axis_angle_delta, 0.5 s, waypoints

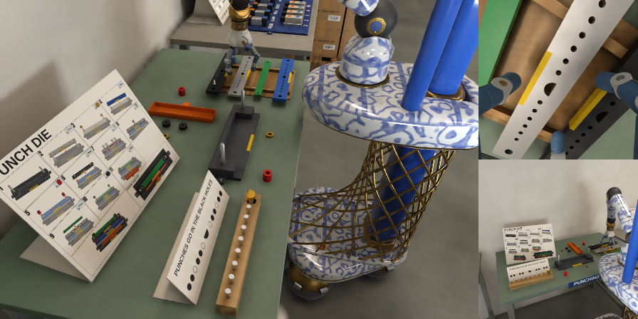R 479 -183 876, 0 0 -100, 100 0 0, 87, tips 0 -52 147, 45 25 147, -45 26 147. Base. Camera 227 1063 1530, 15 -73 -66, -98 -20 0

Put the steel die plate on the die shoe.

position: -0.3 -0.1 -2.8; gripper: 8.7; thumb: 0.0 0.0 0.0; index: 0.0 0.0 0.0; middle: 0.0 0.0 0.0
base: 0.0 0.0 0.0
